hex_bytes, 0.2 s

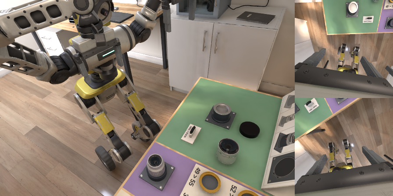R -175 321 507, 0 100 0, -75 0 -66, 110. L 83 256 663, 0 100 0, -75 0 -66, 110. Base. Camera 1376, -8 66 74, 99 12 0

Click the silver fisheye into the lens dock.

7F98067FF800800800000800800800800800800000A727EE751
